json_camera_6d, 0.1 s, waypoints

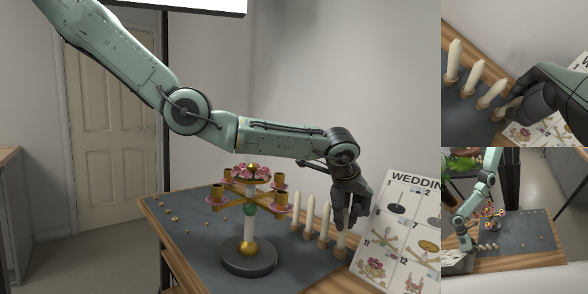R 344 211 641, -2 98 17, 79 -9 61, 12, tips 19 39 149, 31 69 150, 8 72 150, -14 49 79. Base. Camera 1277, 3 -98 -18
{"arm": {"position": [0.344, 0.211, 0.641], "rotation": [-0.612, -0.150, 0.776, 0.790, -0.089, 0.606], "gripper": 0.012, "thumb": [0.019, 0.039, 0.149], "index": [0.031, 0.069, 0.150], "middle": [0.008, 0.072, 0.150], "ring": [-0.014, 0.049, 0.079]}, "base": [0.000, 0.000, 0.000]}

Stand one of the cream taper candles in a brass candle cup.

{"arm": {"position": [0.344, 0.205, 0.640], "rotation": [-0.608, -0.146, 0.780, 0.793, -0.086, 0.603], "gripper": 0.000, "thumb": [0.021, 0.048, 0.147], "index": [0.030, 0.066, 0.149], "middle": [0.008, 0.067, 0.148], "ring": [-0.014, 0.049, 0.074]}, "base": [-0.001, 0.000, 0.000]}
